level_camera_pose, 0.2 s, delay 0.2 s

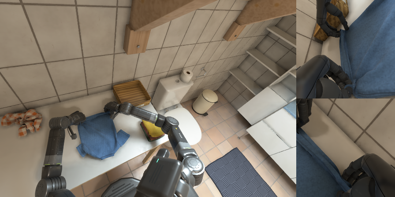R -77 971 597, -17 98 3, -77 -16 62, 18, tips 15 30 125, 21 64 126, 4 64 125, -12 64 122, -27 66 110. L -248 967 491, -15 96 23, -69 6 -72, 0, tips 15 -41 123, 20 -56 125, 4 -54 125, -12 -50 122, -27 -52 110. Base. Camera 994, 18 76 62, 97 -23 0
R481743399483598503423484562018t500500500i500500500m500500500r500500500l500500500 L438742373485596523431506428000t500500500i500500500m500500500r500500500l500500500 B500500500

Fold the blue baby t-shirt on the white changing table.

R480743400479598508424479561027t500494500i500506500m500506500r500506500l500506500 Lt501492497i500507498m500501499
